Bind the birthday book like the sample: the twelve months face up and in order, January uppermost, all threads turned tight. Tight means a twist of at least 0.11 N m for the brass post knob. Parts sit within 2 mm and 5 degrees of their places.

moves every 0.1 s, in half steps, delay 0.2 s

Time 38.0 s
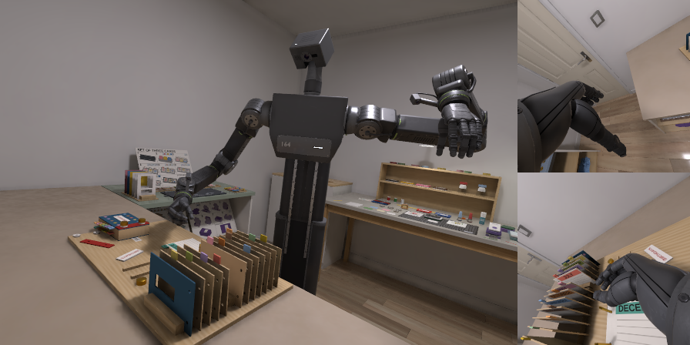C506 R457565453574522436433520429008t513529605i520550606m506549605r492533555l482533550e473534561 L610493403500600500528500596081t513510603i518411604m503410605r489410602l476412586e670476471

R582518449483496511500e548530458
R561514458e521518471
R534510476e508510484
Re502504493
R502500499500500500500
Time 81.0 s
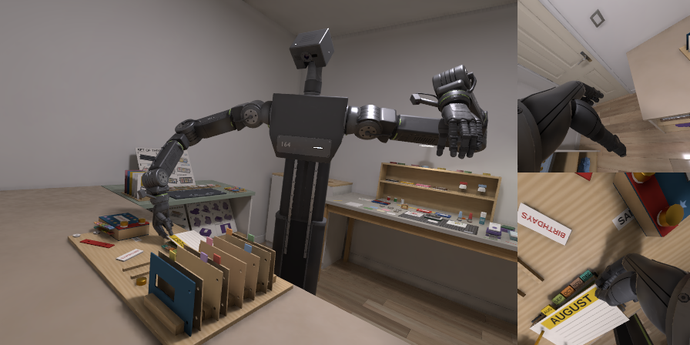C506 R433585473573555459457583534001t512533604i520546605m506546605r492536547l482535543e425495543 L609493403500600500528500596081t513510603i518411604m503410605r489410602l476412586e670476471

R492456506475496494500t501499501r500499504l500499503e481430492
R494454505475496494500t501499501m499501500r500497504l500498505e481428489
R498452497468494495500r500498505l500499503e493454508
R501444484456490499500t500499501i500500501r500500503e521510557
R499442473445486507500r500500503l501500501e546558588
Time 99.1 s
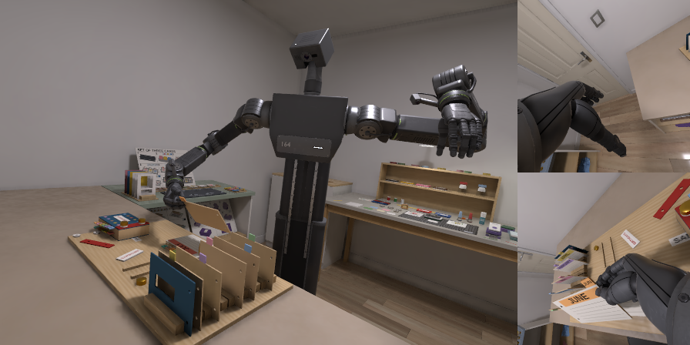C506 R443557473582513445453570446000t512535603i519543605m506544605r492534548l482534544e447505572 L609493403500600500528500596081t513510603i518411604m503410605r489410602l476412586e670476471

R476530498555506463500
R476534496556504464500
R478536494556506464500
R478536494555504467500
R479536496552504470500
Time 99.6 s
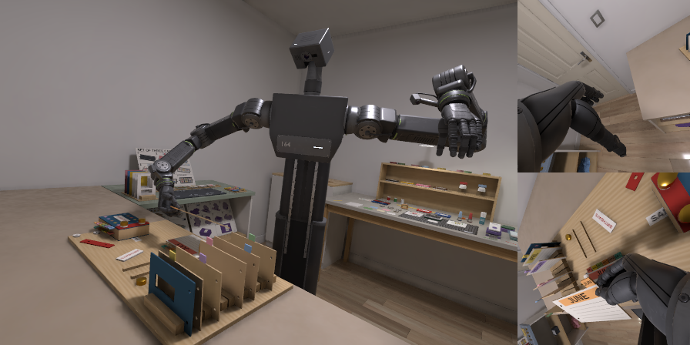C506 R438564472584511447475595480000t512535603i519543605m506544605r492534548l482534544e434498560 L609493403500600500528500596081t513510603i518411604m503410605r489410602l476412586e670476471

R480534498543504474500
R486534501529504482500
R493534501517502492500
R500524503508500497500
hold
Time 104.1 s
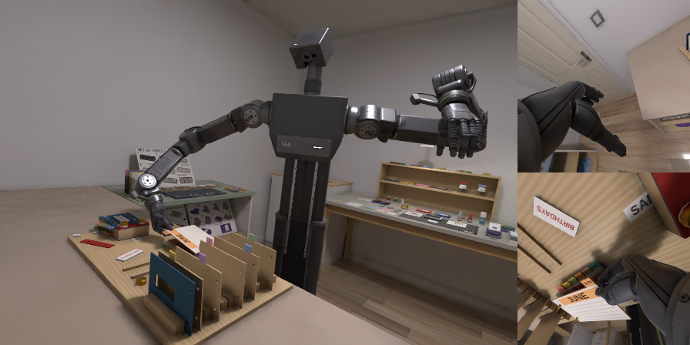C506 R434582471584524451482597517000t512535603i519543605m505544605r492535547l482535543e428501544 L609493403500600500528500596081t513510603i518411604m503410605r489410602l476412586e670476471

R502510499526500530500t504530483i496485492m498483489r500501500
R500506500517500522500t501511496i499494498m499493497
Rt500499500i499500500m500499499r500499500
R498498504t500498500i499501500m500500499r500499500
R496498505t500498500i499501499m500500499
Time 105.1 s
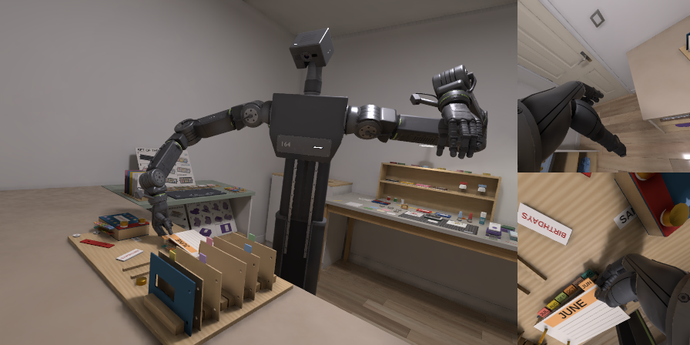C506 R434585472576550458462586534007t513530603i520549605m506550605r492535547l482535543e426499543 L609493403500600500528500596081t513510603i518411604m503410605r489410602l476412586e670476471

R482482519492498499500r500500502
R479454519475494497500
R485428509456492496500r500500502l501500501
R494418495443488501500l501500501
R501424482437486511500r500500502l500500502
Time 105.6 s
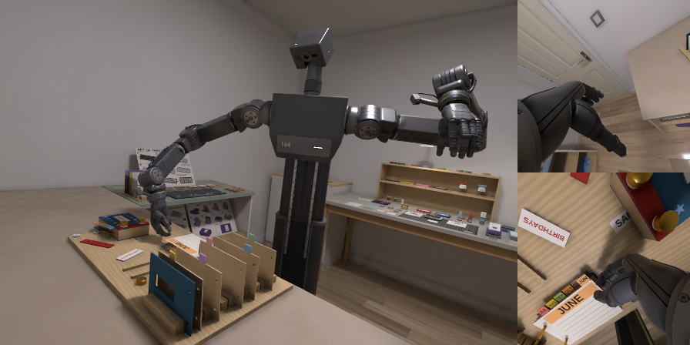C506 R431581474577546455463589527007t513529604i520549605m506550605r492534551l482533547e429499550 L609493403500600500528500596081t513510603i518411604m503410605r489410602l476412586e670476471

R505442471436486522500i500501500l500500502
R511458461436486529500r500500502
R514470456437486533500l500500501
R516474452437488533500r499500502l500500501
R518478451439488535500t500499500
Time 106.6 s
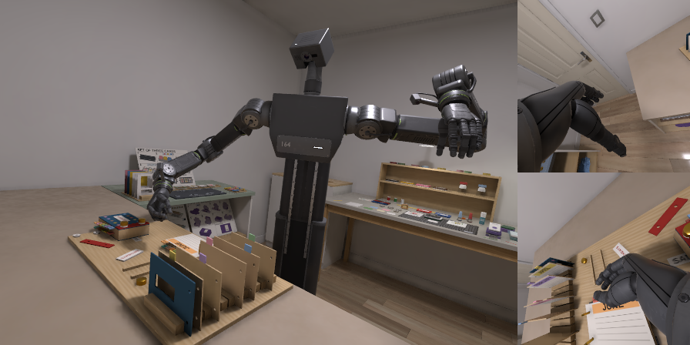C506 R435563458575528440437556446009t513529604i520550605m506550605r491534555l482533550e451520561 L609493403500600500528500596081t513510603i518411604m503410605r489410602l476412586e670476471

R591520409442488533500
R603526405446490529500
R603526407456492524500
R596524418468494520500
R578518434480496513500
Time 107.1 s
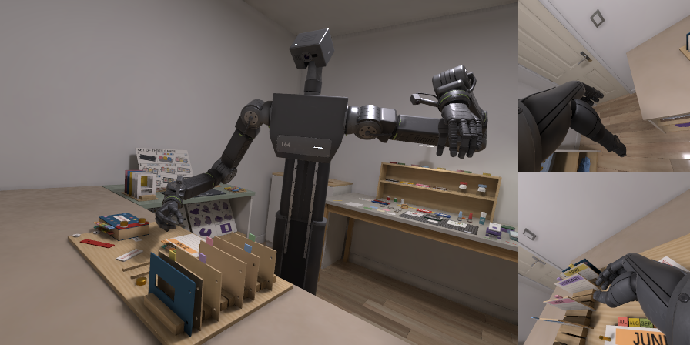C506 R452566440575520437434514426009t513529604i520550605m506550605r491534555l482533550e472541546 L610493403500600500528500596081t513510603i518411604m503410605r489410602l476412586e670476471

R562514449
R538508468
R519504485498500501500
hold
hold
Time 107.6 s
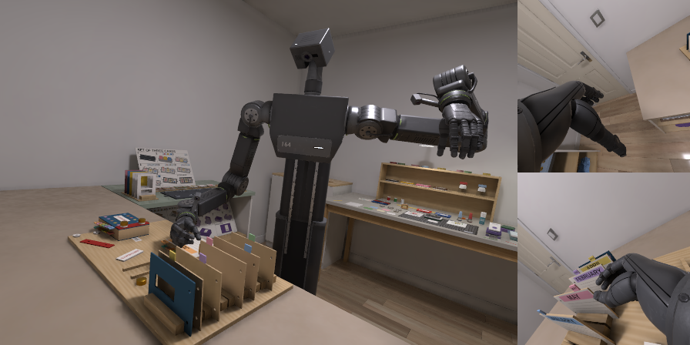C506 R466569427575517436435500424009t513529604i520550605m506550605r491534555l482533550e481546537 L610493403500600500528500596081t513510603i518411604m503410605r489410602l476412586e670476471

hold
R500500503
hold
R504502499
R513502490502500499500
R522504483
R525504480
R522504483t500505500i500496500m500496500e503502490
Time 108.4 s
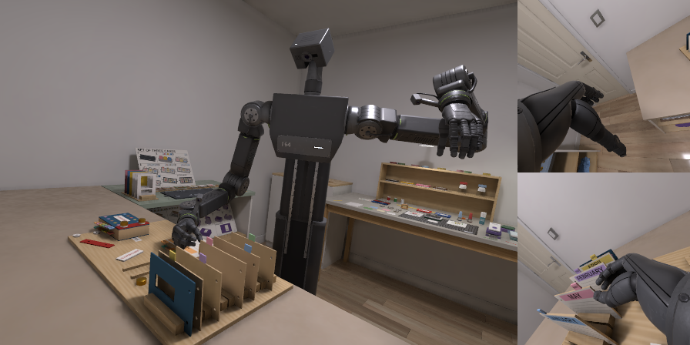C506 R467570426575517436435500424009t513529604i520550605m506550605r491534555l482533550e481546536 L610493403500600500528500596081t513510603i518411604m503410605r489410602l476412586e670476471

R514502489e495500496
Rt500505500i500496500m500495500e488498501
Rt500505500i500496500m500495500
Rt500499500i500496500m499500500
R500496503t501509497i499497499m499496498
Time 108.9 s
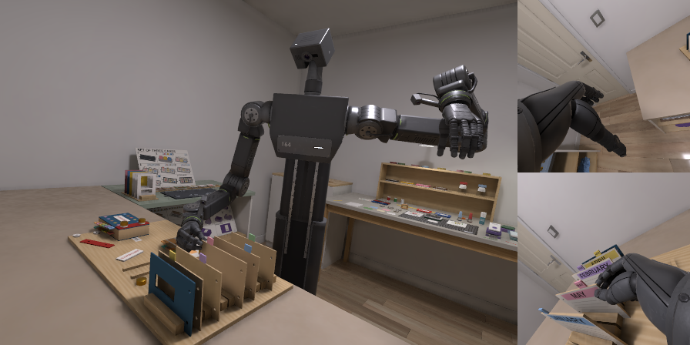C506 R471570423575518436435500424001t513532605i520546605m506546605r491534555l482533550e481546535 L610494403500600500528500596081t513510603i518411604m503410605r489410602l476412586e670476471

R493486508t503527487i497490495m498488493r500500498l500500498
R481470518t506540474i496483490m498481488l501500498
R463458531t508541469i495479487m500479485r500500497
R447454546m502479485l501501498
R428456561t508539471r500500498
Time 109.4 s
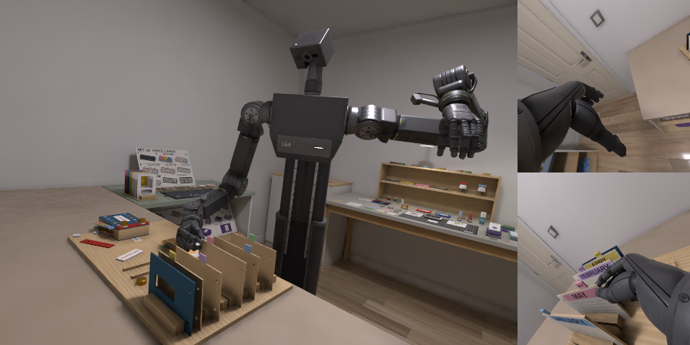C506 R469568424575518436435500424000t512535604i519545605m503545605r491534554l482533548e478545538 L610494403500600500528500596081t513510603i518411604m503410605r489410602l476412586e670476471

R409460578t507539471m498479486r500500498l500500498
R395460589499500498500i495479488r500500498l500500498
R388460597
R391462597504500495500r500501498l500501498e456460552
R398468594511500489500e449452552
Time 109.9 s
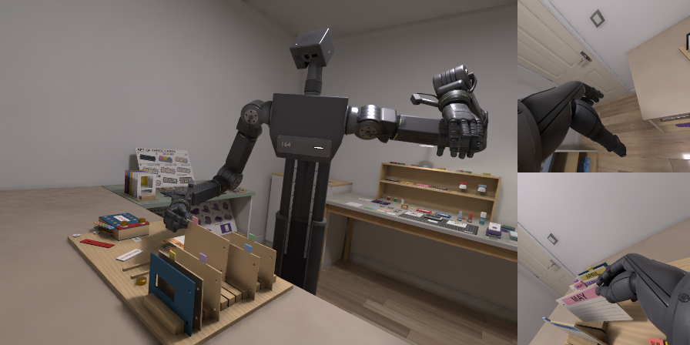C506 R453559438575518436435501424000t513536604i520545605m505545605r491534550l482533546e471540549 L610493403500600500528500596081t513510603i518411604m503410605r489410602l476412586e670476471

R420478583524500479500e442444553
R447490566534500469500i495478487r500501498l500501499e438436551
R472500549543500461500
R487504538548500458500
R493508531550500456500
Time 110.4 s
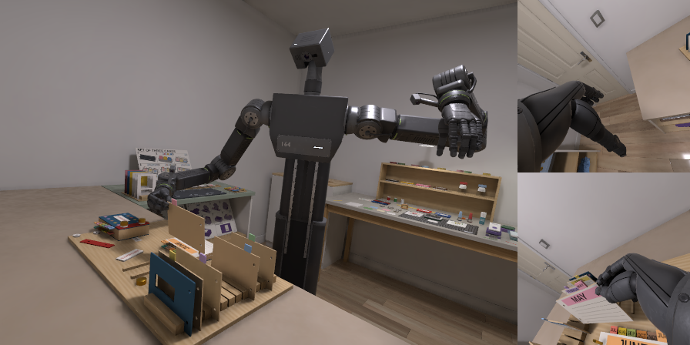C506 R436554456577517438436519426000t513536604i520545605m505545605r492535548l482535544e459528560 L609493403500600500528500596081t513510603i518411604m503410605r489410602l476412586e670476471

R495510529551500458500
R496514528551502458500
R498518530552502460500
R499522528553502461500
R498524527553502461500
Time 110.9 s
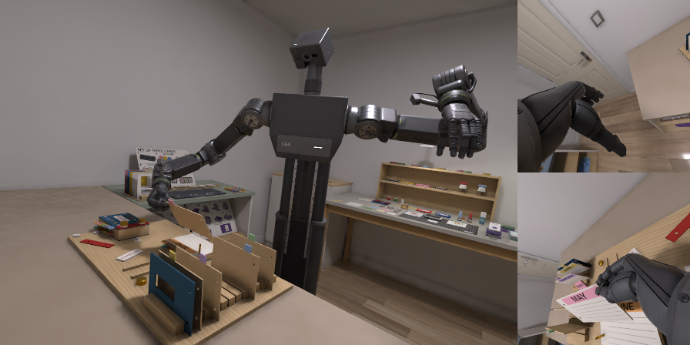C506 R434557462581514444448562441000t513536604i520545605m505545605r492535547l482535543e446513563 L609493403500600500528500596081t513510603i518411604m503410605r489410602l476412586e670476471

R498528524555504463500t505538472r500501499l500500499
R498532524556504464500e446448466
R500534523556504464500e447452458
R500536523556504464500
R500536523553504467500
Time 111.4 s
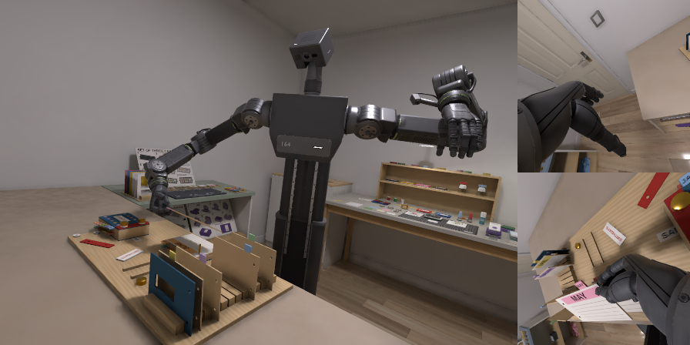C506 R434562467584512447469591472000t513536604i520545605m506545605r492536547l481535542e435503558 L609493403500600500528500596081t513510603i518411604m503410605r489410602l476412586e670476471

R499536521548504470500
R499536518538502478500
R499536511
R502530506511500494500
R502518503504500499500
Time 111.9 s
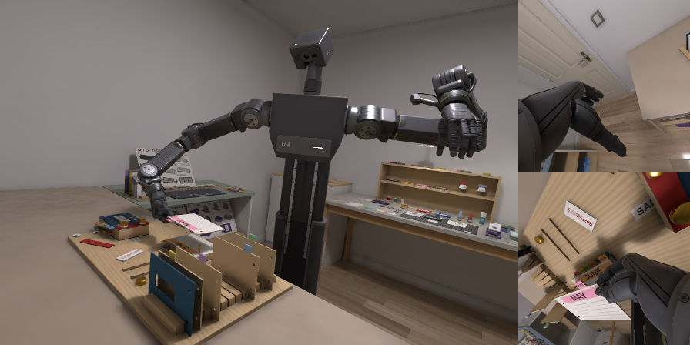C506 R434570471585511448490599506000t513536604i520545605m506545605r492536547l481535542e429501549 L609493403500600500528500596081t513510603i518411604m503410605r489410602l476412586e670476471

hold
hold
hold
R503508500498500501500
R503516500497500502500
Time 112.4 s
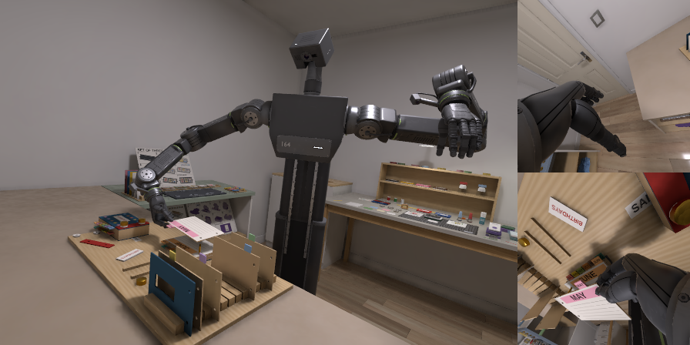C506 R434573472585512449491599509000t513536604i520545605m506545605r492536547l481535542e430503548 L609493403500600500528500596081t513510603i518411604m503410605r489410602l476412586e670476471

R503520500
R500518500
R500516503
R501516502
R501514502
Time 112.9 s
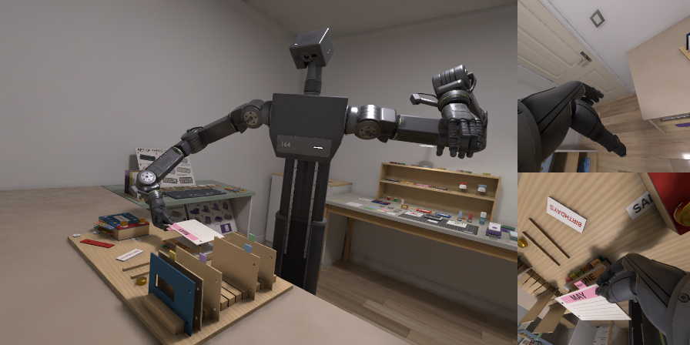C506 R434577471585512449490599508000t513536604i520545605m506545605r492536547l481535542e431506547 L609493403500600500528500596081t513510603i518411604m503410605r489410602l476412586e670476471

R500512500
R498508501500496500500
R500506503500494500500
R500502503500498500500
R501502502498504501500
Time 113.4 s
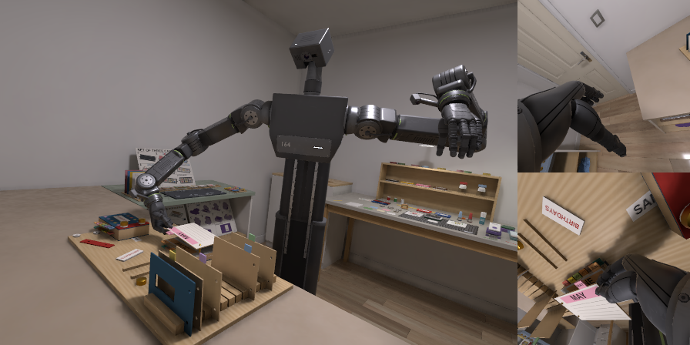C506 R434579472585512450490599508000t513536604i520545605m506545605r492536547l481535542e432508546 L609493403500600500528500596081t513510603i518411604m503410605r489410602l476412586e670476471

R502500503498510501500
R502500503498512501500
R502500503500506500500
R501500502500496500500
R502500499499490498500
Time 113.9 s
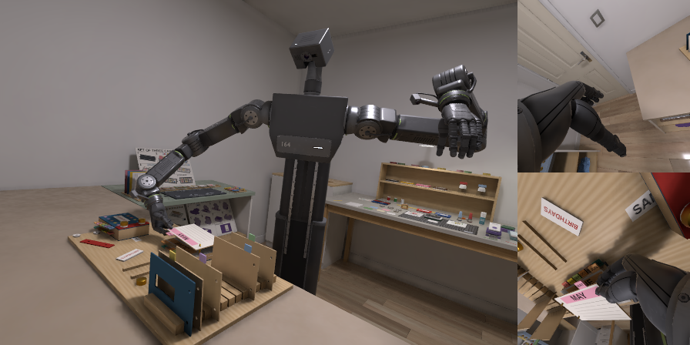C506 R434580472583513446490599508000t513536604i520545605m506545605r492536547l481535542e432508548 L609493403500600500528500596081t513510603i518411604m503410605r489410602l476412586e670476471

R500502497499488498500
R500502500500496500500
R500502503500502500500
hold
hold
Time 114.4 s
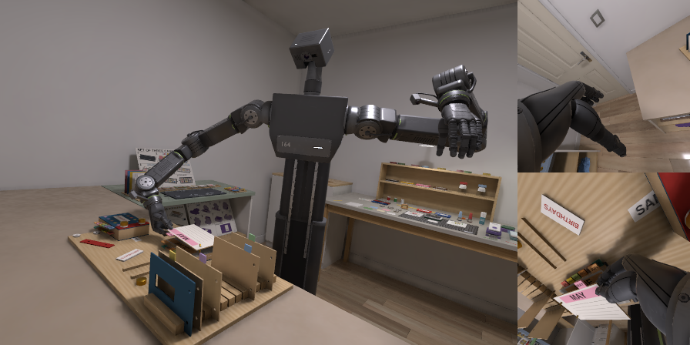C506 R434580471586512450490599507000t513536604i520545605m506545605r492536547l481535542e432509546 L609493403500600500528500596081t513510603i518411604m503410605r489410602l476412586e670476471

R501500502498502501500
Rt505538473i495478486
hold
R501498502500500500500
R501498502504500505500
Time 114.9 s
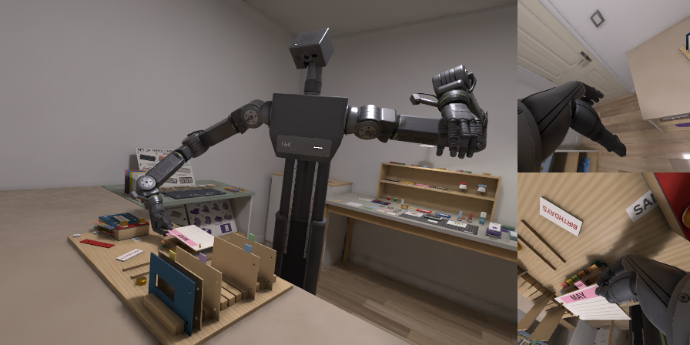C506 R434581471585512448490599507000t513536604i519545605m506545605r492536547l481535542e433509547 L609493403500600500528500596081t513510603i518411604m503410605r489410602l476412586e670476471

R501500502511500511500
R501502502519500521500
R503504500524500527500
R503504500526500530500
R503504500526500530500
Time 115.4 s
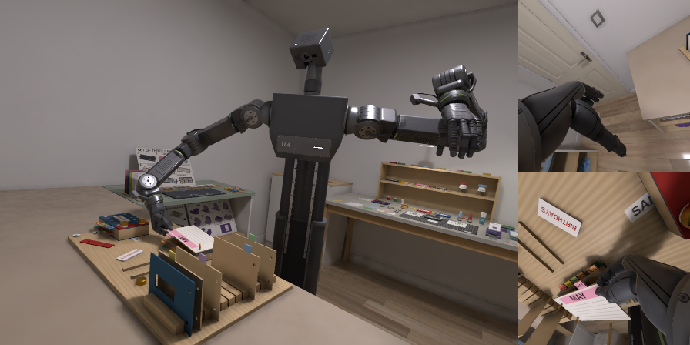C506 R434581471583522449483598513000t512536604i519545604m506545605r492536547l481535542e430504546 L609493403500600500528500596081t513510603i518411604m503410605r489410602l476412586e670476471

R502504499526500530500
R503504500523500530500
R501504502518500524500t502521489i498488494m499488493
R501502502511500514500t500499500i500499500m500499500
R498500504t500498500i499500500m499500499
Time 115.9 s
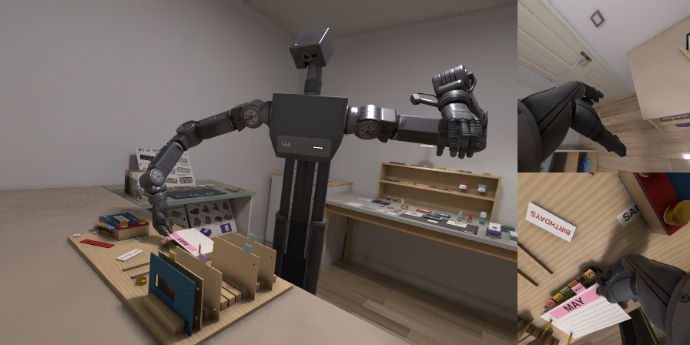C506 R434584471576548456463588530000t512537603i519545605m506546606r492536547l481535542e425497543 L609493403500600500528500596081t513510603i518411604m503410605r489410602l476412586e670476471

R496498505t499498500i499501499m499500499
R490496510498500501500i499499499m499499499
R482488516494498499500i499500499m500500499
R478476520485498497500t500498500i499503500m499502499
R481460518475494494500e482430499
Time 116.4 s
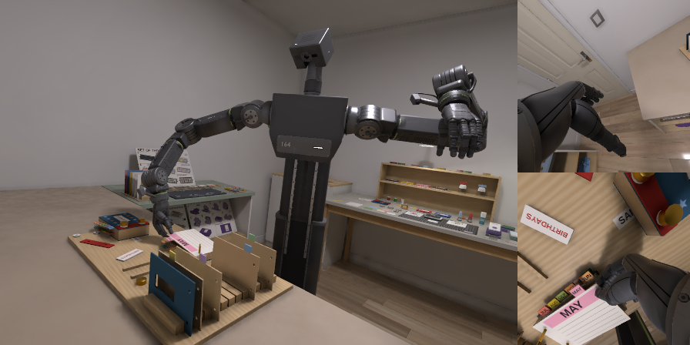C506 R433584472574552457459585533002t512533604i520547605m506547606r492536547l481535542e425495543 L609493403500600500528500596081t513510603i518411604m503410605r489410602l476412586e670476471

R492450506467494493500t501497500r500500501l500500501e481422495
R496444495464492495500t501498501i501500501r500498505l501498504e500458526
R494442482454490503500r500499504l501499503e525514562
R488442469446488512500t500499500r500499506l501499505e548564584
R484450454439486522500t500499500r500499504l500499503
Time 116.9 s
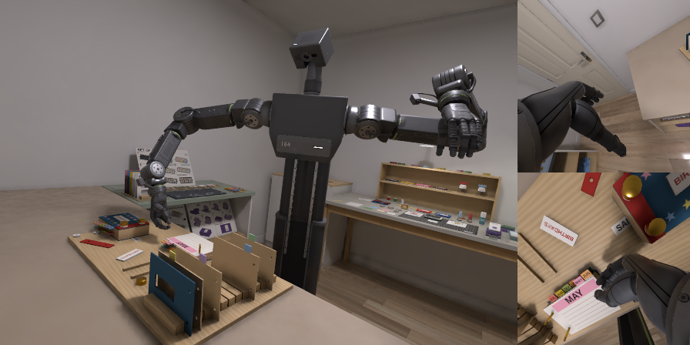C506 R431575473577541451461591514007t513530604i520550605m505550605r492535549l482534545e423485546 L609493403500600500528500596081t513510603i518411604m503410605r489410602l476412586e670476471

R488462439436486529500r500499504l500500502
R492472428437486533500r500500502l500500501
R493476422439488535500l500500501
R493480419439488535500
R496482417439488535500l500500501
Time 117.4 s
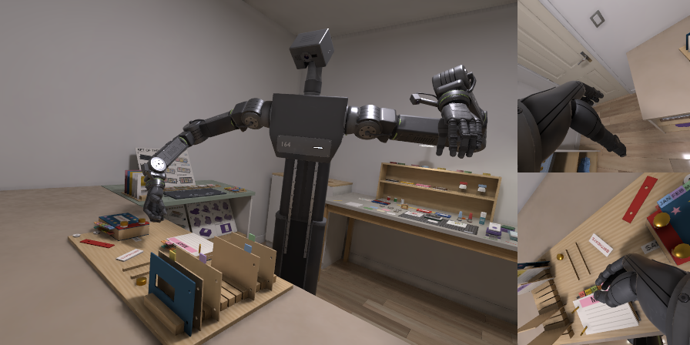C506 R428566462577532444447580472008t513529604i520549606m505550605r492534555l482533549e432500555 L609493403500600500528500596081t513510603i518411604m503410605r489410602l476412586e670476471

R504486408437488536500
R516492399439488535500
R529504384440490534500
R542514371445490533500
R555522361448490530500
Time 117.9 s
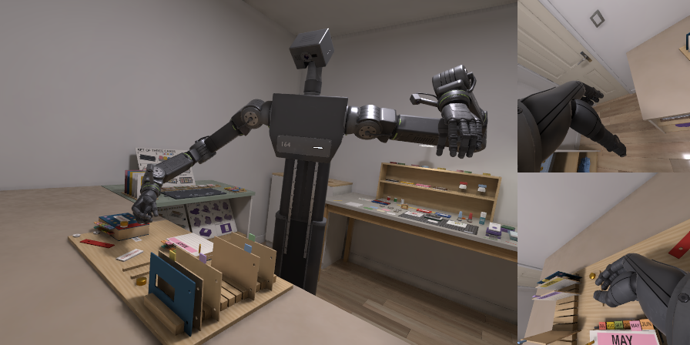C506 R428563443575525439435545439008t513529604i520549606m505550605r492534555l482533550e444523547 L609493403500600500528500596081t513510603i518411604m503410605r489410602l476412586e670476471

R566524360451490528500
R569524370458492525500
R571522386469494519500
R567516410481496512500
R560512433
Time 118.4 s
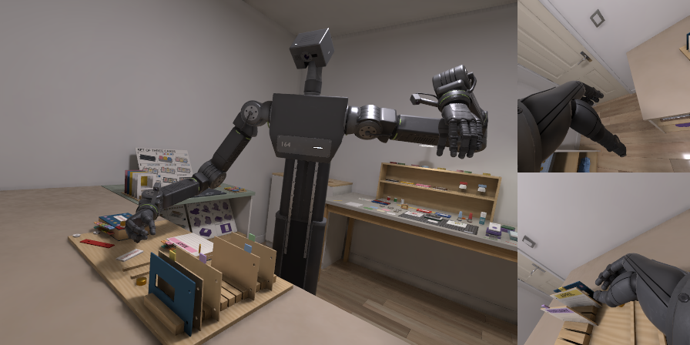C506 R438567417575518436434507425008t513529604i520549606m505550605r492534555l482533550e460541521 L610493403500600500528500596081t513510603i518411604m503410605r489410602l476412586e670476471

R541506461
R522502483498500501500
hold
hold
hold
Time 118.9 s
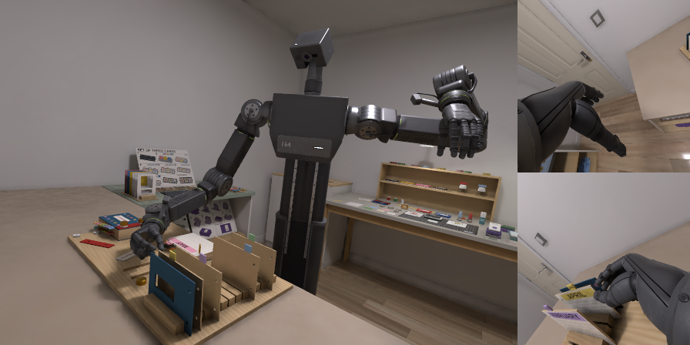C506 R447569406575517436435500424008t513529604i520549606m505550605r492534555l482533550e465543513 L610493403500600500528500596081t513510603i518411604m503410605r489410602l476412586e670476471

R505502491
R514504482
R520506477
R521504478t500502500i500497500m500498500
R518502484t500505500i500494500m500496500
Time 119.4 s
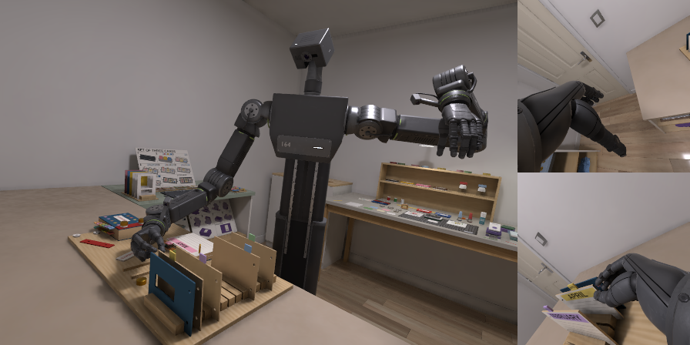C506 R449570403575517436435500424008t513529604i520549606m505550605r492534555l482533550e466543511 L610493403500600500528500596081t513510603i518411604m503410605r489410602l476412586e670476471

Ri500494500
Rt500505500i500495499m500496500
Rt500499500i499498499m500496500
R500498503t501509497i498494498m500497499
R498494504t503527487i496486494m499490494r500500498l501500499
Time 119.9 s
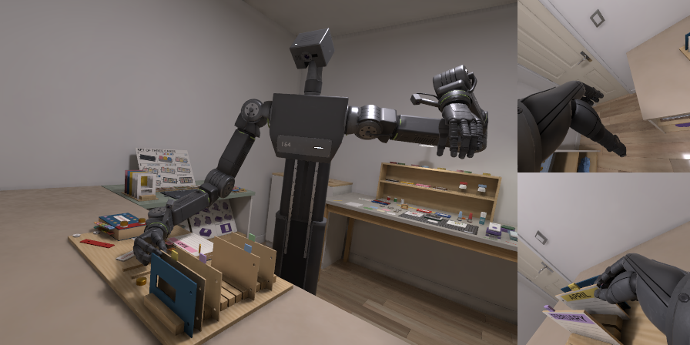C506 R451570401575517436435500424001t513531605i521544606m505545605r492534555l482533550e467543509 L610493403500600500528500596081t513510603i518411604m503410605r489410602l476412586e670476471

R487480513t506540474i494479489m498484488l501500498e481494518
R473464524t507542469i493477487m498482487r500500497
R454454538m498482487l500500498
R439452552i492477487m498482488r500500498l500500498
R419456568i493476486r500500498
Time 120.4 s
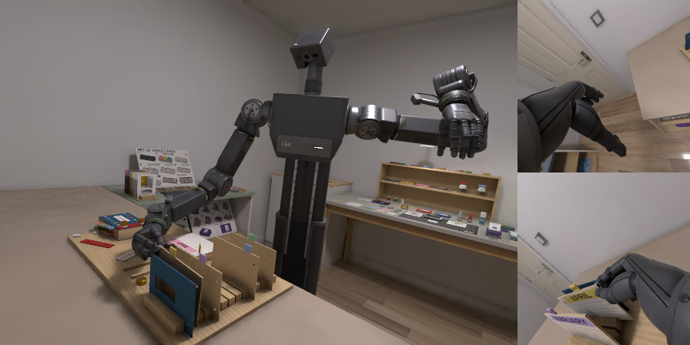C506 R448566404575518436435500424000t512535604i520543606m505544604r492534552l482533548e463542514 L610493403500600500528500596081t513510603i518411604m503410605r489410602l476412586e670476471

R403458583r500500498l501501498
R390460593
R389460599500498497500t508540470m498481487r500500498l500500498
R402466602508498491500
R419472601518500484500e447454569
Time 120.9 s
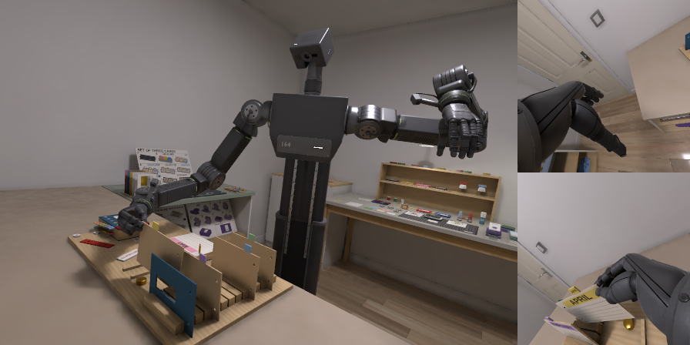C506 R429558420575518436435501424000t512535604i520543606m505544604r492534550l483534545e454537525 L610493403500600500528500596081t513510603i518411604m503410605r489410602l476412586e670476471

R453484592530500474500r500501498l500501499
R483494582540500464500
R507502571547500459500
R517506565548500458500
R522508561550500456500r499501499
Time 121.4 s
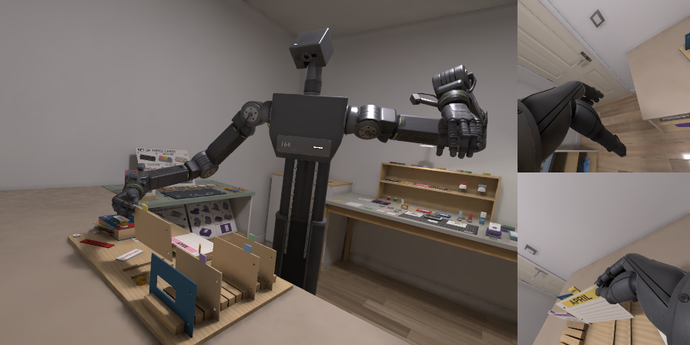C506 R419555439578517440437529427000t512535604i520543606m505544604r492535547l482535543e444527540 L609493403500600500528500596081t513510603i518411604m503410605r489410602l476412586e670476471

R524512560551500458500
R524516560551500458500
R525520562552500460500
R527524560553502461500e465434520
R527526560553502461500e467436513
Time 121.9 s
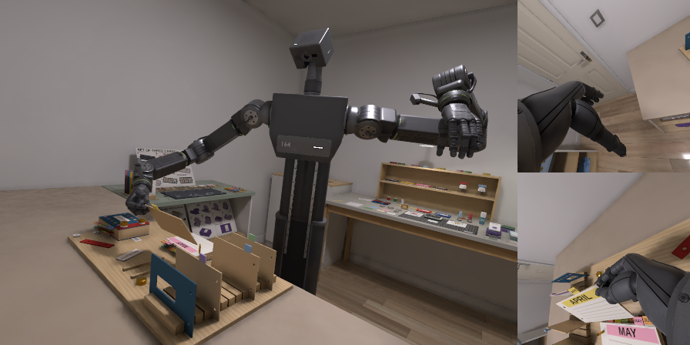C506 R424558451582513444452569446000t512535604i520543606m505544604r491536547l482535543e437514550 L609493403500600500528500596081t513510603i518411604m503410605r489410602l476412586e670476471

R528530559555502463500
R528534559555504463500
R529536561556504464500
R528536559554504466500
R526536553550502469500
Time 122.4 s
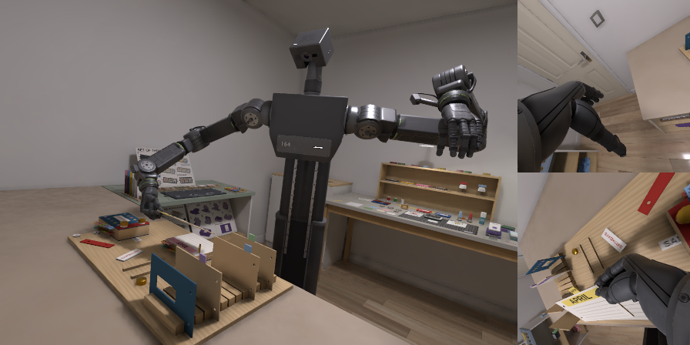C506 R430564463584512447474594480000t512535604i520543606m505544604r491536547l482535543e431502551 L609493403500600500528500596081t513510603i518411604m503410605r489410602l476412586e670476471

R523536546543502474500
R516536531529500482500
R509534518515500491500
R503524508
R502512503502500499500
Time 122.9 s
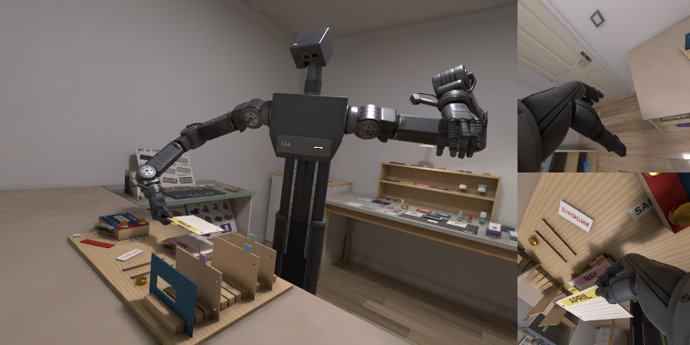C506 R434572471585512449491599507000t512535604i520543606m505544604r491536547l482535543e429501548 L609493403500600500528500596081t513510603i518411604m503410605r489410602l476412586e670476471

hold
R501500502
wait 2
R501506502506504501500
R501512502508508501500
R501518502508508501500
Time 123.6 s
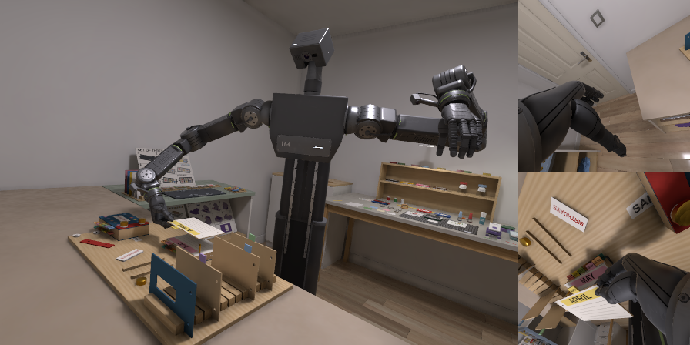C506 R434574472585512449491599508000t512535604i520543606m505544604r491536547l482535543e430503548 L609493403500600500528500596081t513510603i518411604m503410605r489410602l476412586e670476471

R503518500
R501518502
R501516502
R500514503
R501512502502500499500
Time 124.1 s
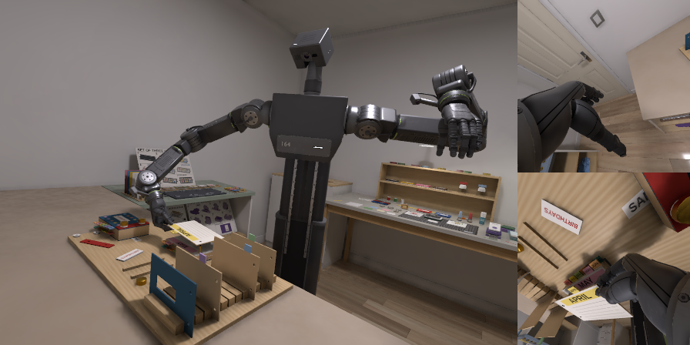C506 R434577471583514446491599512000t512535604i520543606m505544604r491536547l482535543e430505547 L609493403500600500528500596081t513510603i518411604m503410605r489410602l476412586e670476471

R500510500502496499500
R500506500502494499500
R500504503500498500500
R500502503500504500500
R501500504500510500500t508540471m498480486r500501500
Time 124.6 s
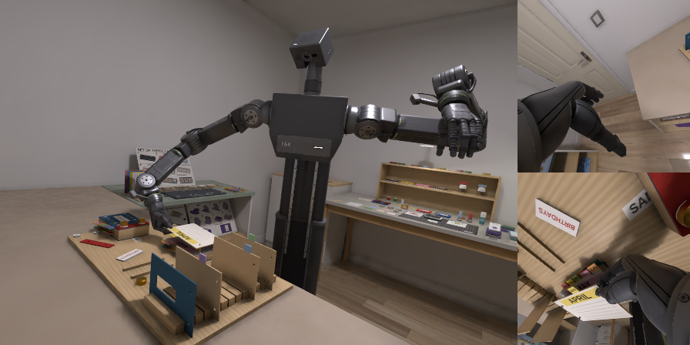C506 R434580471584514448492599513000t512535604i520543606m505544604r491536547l482535543e431507545 L609493403500600500528500596081t513510603i518411604m503410605r489410602l476412586e670476471

R502500503500512500500
R501500502500506500500
R503502500500496500500
R502502499500490500500
R502502499502488499500
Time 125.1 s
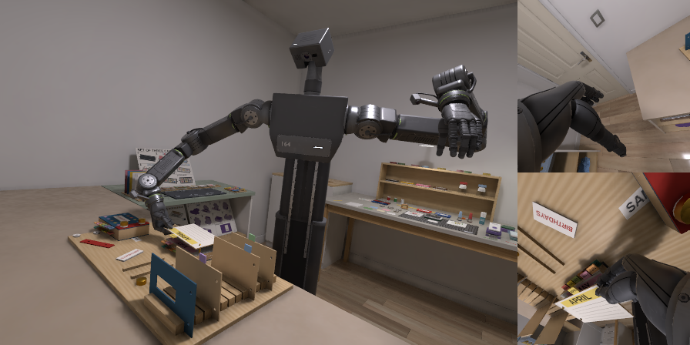C506 R434580472582514444492599513000t512535604i520543606m505544604r491536547l482535543e431507547 L609493403500600500528500596081t513510603i518411604m503410605r489410602l476412586e670476471

R500502500502496499500
R500502503500502500500
R501502504500506500500
hold
hold
